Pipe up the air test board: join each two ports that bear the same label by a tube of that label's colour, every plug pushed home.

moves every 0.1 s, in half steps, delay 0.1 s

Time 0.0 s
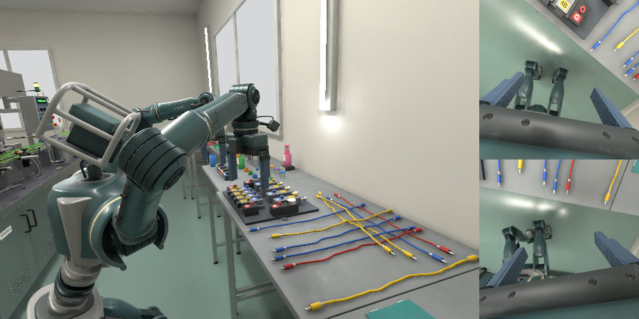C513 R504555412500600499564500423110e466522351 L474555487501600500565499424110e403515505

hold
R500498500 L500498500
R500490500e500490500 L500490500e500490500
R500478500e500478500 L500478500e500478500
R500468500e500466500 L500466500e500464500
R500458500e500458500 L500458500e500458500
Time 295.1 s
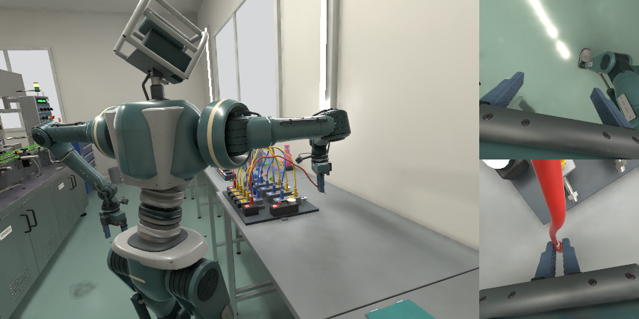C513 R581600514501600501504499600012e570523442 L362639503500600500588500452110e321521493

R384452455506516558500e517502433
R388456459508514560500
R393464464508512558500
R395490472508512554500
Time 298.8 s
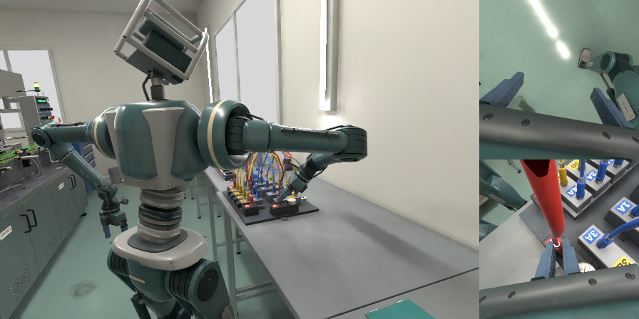C513 R535604501435575515523501597012e573534423 L362639503500600500588500452110e321521493

hold
hold
R500500500
R504496500
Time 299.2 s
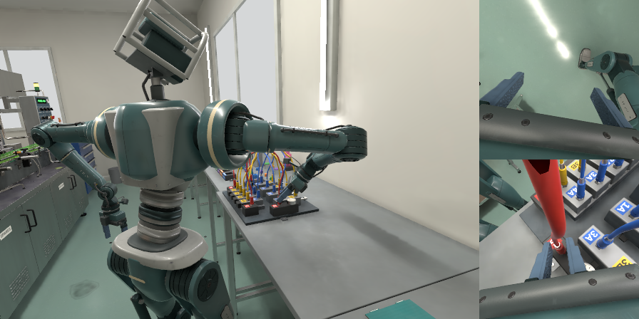C513 R535603501435575515523501597023e573534423 L362639503500600500588500452110e321521493

R520474497
R540450492500500498506
R561426486498500492500e505464474
R573414483496500488507e505456476
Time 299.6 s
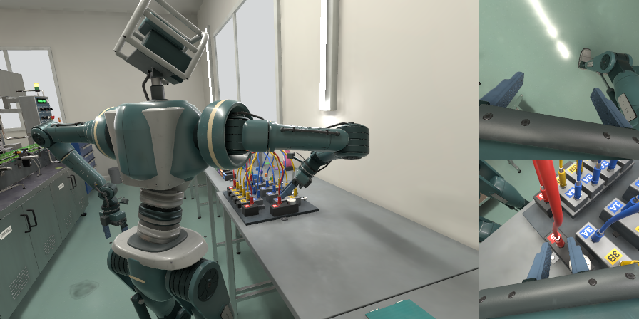C513 R541597500436575515523500597029e574532421 L362639503500600500588500452110e321521493

R569400485498498496500e503460480
R557396484502498506500
R541410488504500510500
R526434491
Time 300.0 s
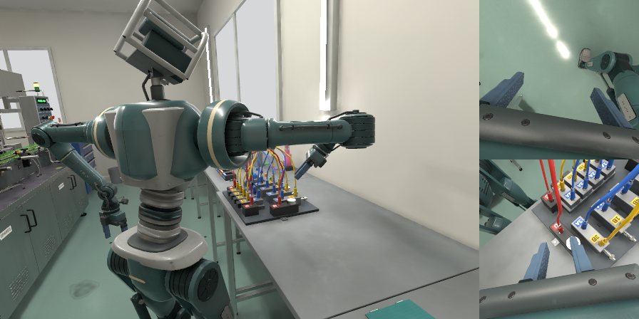C513 R554576497437576515522500597035e574524416 L362639503500600500588500452110e321521493

R512464496
R504488500500500502500
hold
hold
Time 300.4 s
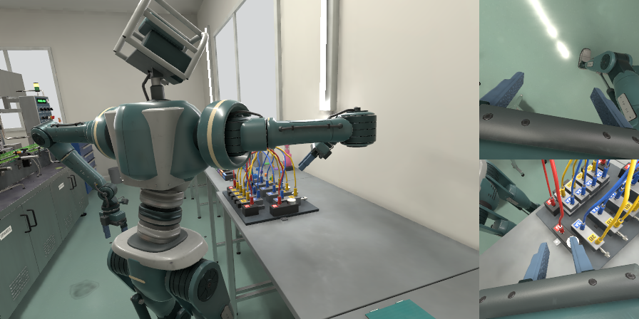C513 R557569496435574515523500597035e574523415 L362639503500600500588500452110e321521493

hold
hold
hold
R498502502
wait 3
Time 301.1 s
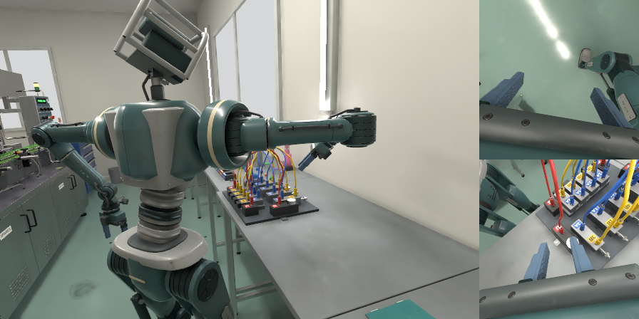C513 R556570496435574515523500597035e574523415 L362639503500600500588500452110e321521493

hold
hold
hold
hold
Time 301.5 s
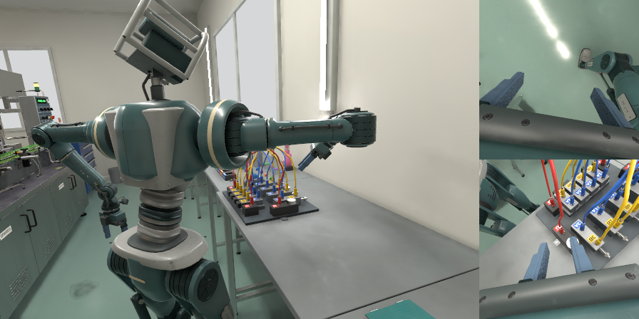C513 R556570496435574515523500597035e574523415 L362639503500600500588500452110e321521493

hold
hold
hold
hold
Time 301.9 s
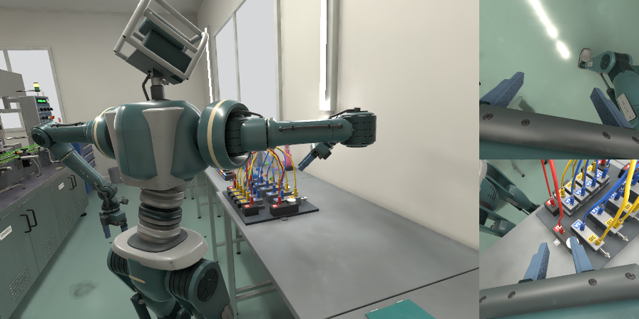C513 R556570496435574515523500597035e574523415 L362639503500600500588500452110e321521493

done
